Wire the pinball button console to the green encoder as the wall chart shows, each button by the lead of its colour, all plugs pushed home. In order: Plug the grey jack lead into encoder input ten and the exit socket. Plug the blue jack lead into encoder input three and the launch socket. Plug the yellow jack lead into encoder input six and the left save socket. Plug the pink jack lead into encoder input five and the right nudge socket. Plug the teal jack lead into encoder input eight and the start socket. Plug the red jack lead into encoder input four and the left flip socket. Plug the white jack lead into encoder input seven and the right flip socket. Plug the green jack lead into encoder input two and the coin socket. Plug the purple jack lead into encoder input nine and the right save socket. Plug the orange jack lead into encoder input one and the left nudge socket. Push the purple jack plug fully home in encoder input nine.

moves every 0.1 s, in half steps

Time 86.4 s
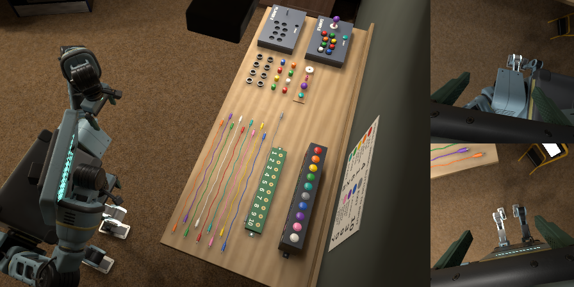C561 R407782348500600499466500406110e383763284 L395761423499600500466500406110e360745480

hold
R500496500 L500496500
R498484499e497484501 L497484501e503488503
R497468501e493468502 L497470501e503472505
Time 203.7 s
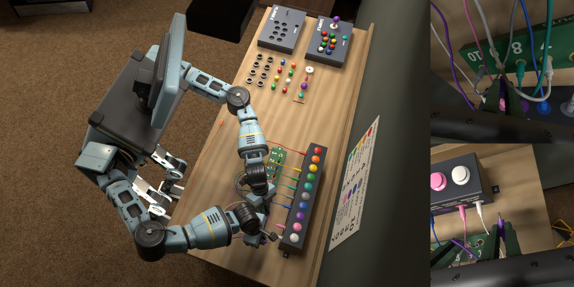C561 R542822325535593487465500406010e449761310 L548837355521587456579512561011e520779453

L490506493
L491504495497500495500
L494506500493500489500
L495508503488500484500
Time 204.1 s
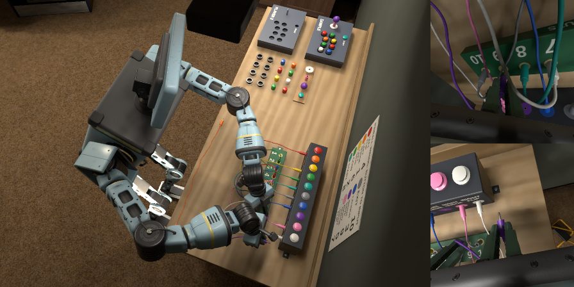C561 R542822325535593487465500406010e449761310 L546837354525585454579510561011e520778454

L495510503483500480500
L492512504483500480500e513496527
L492512504483502480500e510498522
L492514504484502483500e509508519
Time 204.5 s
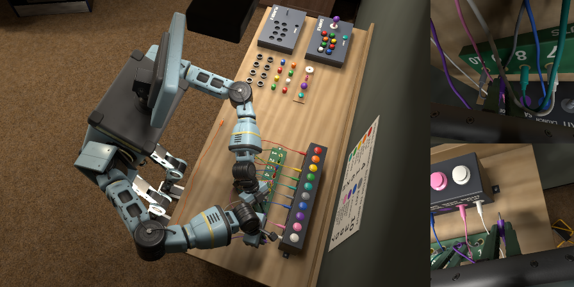C561 R542822325535593487465500406010e449761310 L545837355537575445579505561011e523777460

L491516503486502483500e507518517
L491516503490502486500e507522513
L491516501492502491500e504520508
L493516502497502497500
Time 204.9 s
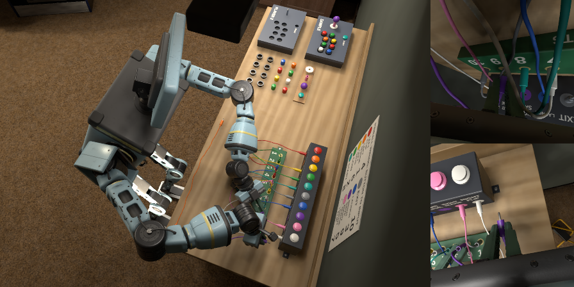C561 R542822325535593487465500406010e449761310 L544837355547562437580500560011e525780463

hold
hold
L496508501
L498498499
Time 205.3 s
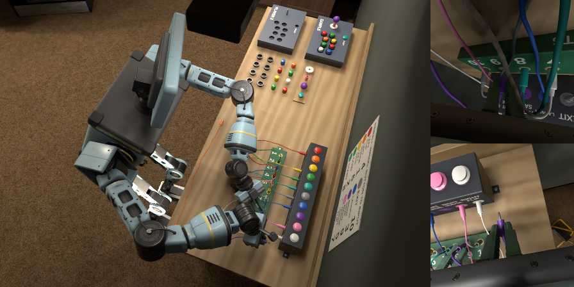C561 R542822325535593487465500406010e449761310 L544837356548560436580499560011e525780463

L498490499
L500484500
L502488501
hold
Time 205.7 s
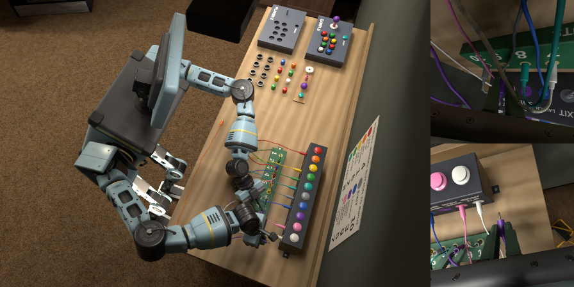C561 R542822325535593487465500406010e449761310 L544834356547562437581500559011e525778464

hold
hold
L496504499
L494510498
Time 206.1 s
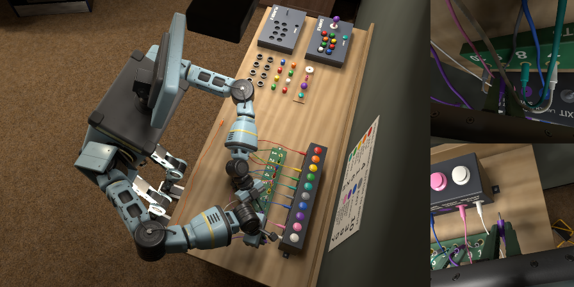C561 R542822325535593487465500406010e449761310 L544835355547562436581500559011e525778464

L496514499
L500514500
L500512500
L500510500
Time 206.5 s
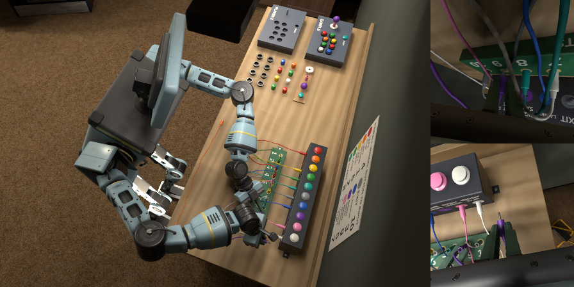C561 R542822325535593487465500406010e449761310 L544837355547561436581500559011e525780463

hold
hold
L500512500
L500522500e497508495
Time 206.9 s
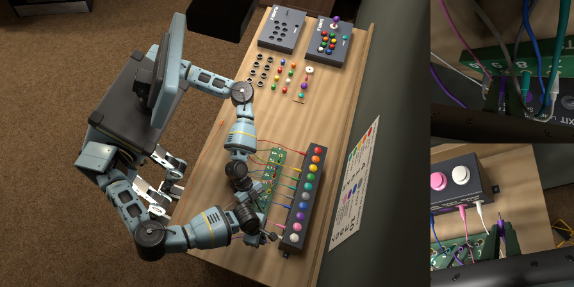C561 R542822325535593487465500406010e449761310 L544838355547561436581500559011e525781463

L500530500e497512495
L500534500e497518495
L501540498e497522497
L501542498e496520492
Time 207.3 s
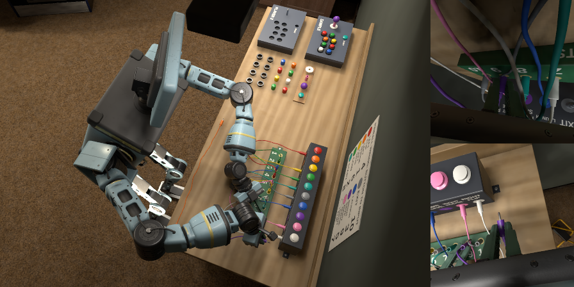C561 R542822326536593487465500406010e449761310 L544840355548559435580500559011e524783463

L501542498505500506500e496516492
L500536500
L500518500
L500500500
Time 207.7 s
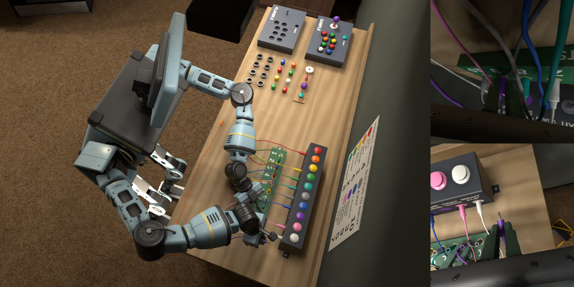C561 R542822325535593487465500406010e449761310 L544840355548559435580500559011e524783463

L498496499
L498494499
hold
hold
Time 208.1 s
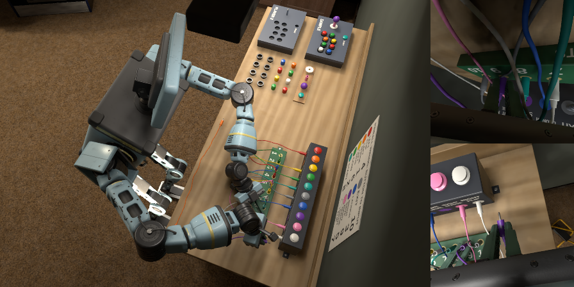C561 R542822325535593487465500406010e449761310 L544840355547562436580501560011e524782463

L498494499500500500510
L498494499500500500509
hold
hold
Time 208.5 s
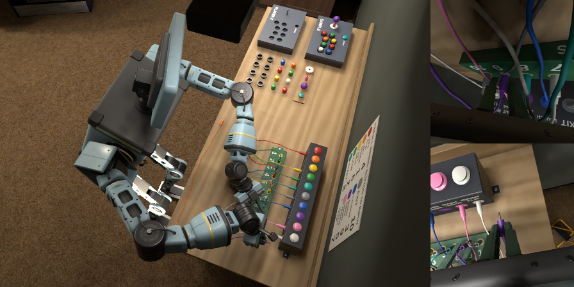C561 R542822325535593487465500406010e449761310 L543839355547561436580501560020e524781463

R503502505 L500500506
R511502526 L487482521
R519500552 L474460538e513464533
R527498573 L464450560506504500500
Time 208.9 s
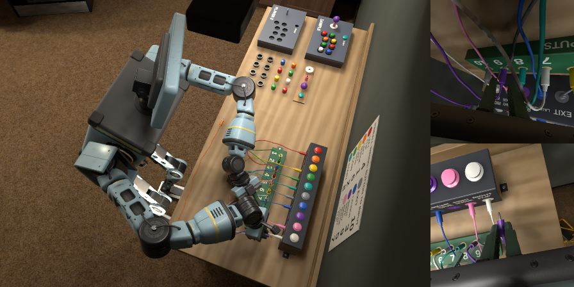C561 R544822331535593487466500406010e453760313 L540835359547561436580501560020e526778467

R531500583 L462454576514508502500
R534502586 L464472583522514503500
R535506582 L469490587530518505500e504438556
R535518570 L471500587532518506500e499440550
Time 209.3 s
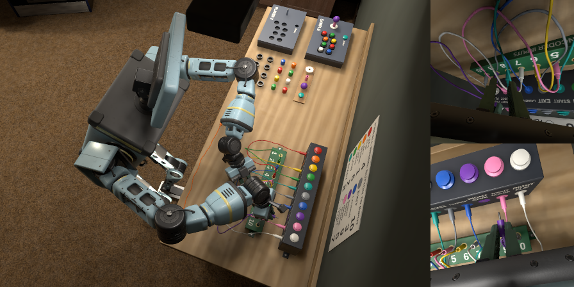C561 R553823351535593487465500406010e463760323 L532827379538573444587493549020e528765480

R534532552 L471500585532520504500e494444546
R531548527 L471500587534520504500
R525556506 L472498590534520506500
R520546496 L473496588534520506500
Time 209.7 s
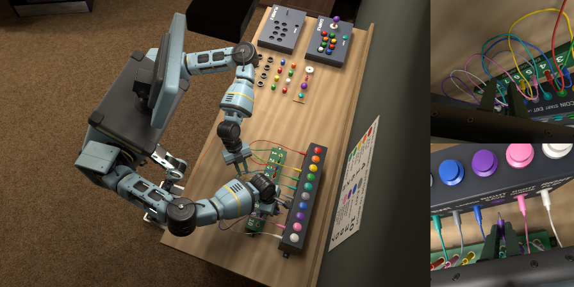C561 R559833356535593487465500406010e471766330 L525827398528586457593486532020e527754491

R514538494 L473498588534520504500
R508522496 L472500590534520504500
L472504590534520506500e488472538
L472506590534520506500
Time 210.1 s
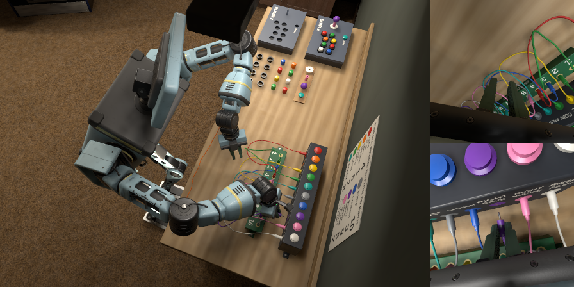C561 R561837356536593487466500406010e472769332 L520827415521594473597483516020e525748500

L472506590534520504500
L472512590534520504500
L474514590534520506500
L473518592534520506500e492492525
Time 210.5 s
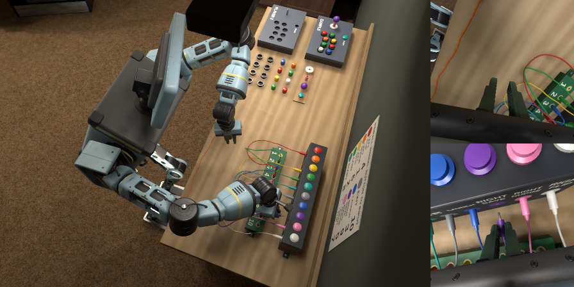C561 R560837356536593487466500406010e472769332 L513829437514599497599485494020e523746507

L474522590532518504500
L474526588532518504500
L474528588532520504500e508528521
L474530588532520504500e509532518
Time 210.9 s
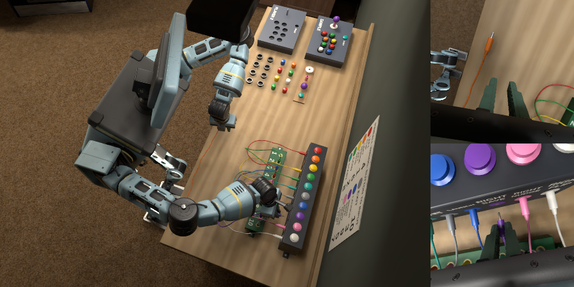C561 R560837356536593487466500406010e472769332 L508834455513598516597491478020e523747512

L476528585532518504500
L479522573528516505500
L485516554520512504500e505520512
L490510531510506501500e504518508
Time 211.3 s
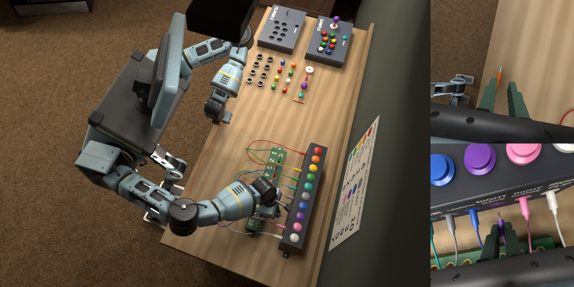C561 R560837356536593487466500406010e472769332 L503840472513593534594500465020e524752515

hold
hold
hold
hold
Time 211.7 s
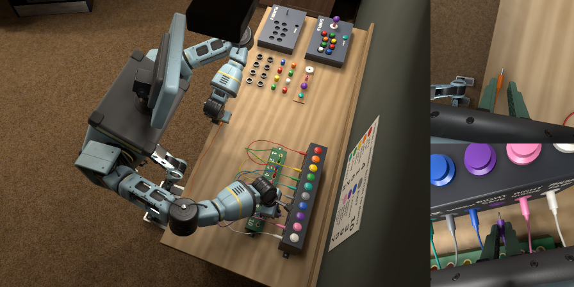C561 R560837356536593487466500406010e472769331 L503840472514593534594499465020e524752515

R507500498
R512500495
R519500493
R526500491
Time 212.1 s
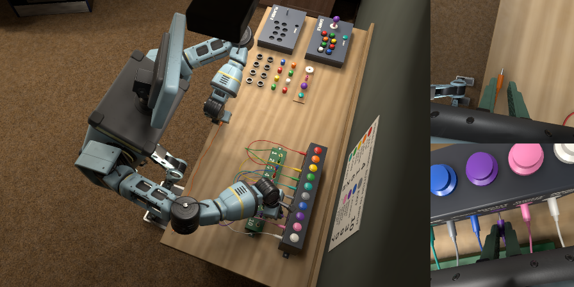C561 R564837354535593487466500406010e473770333 L503840472514593534594499465020e524752515

R528500490
R529500488
R529500488
R531500489
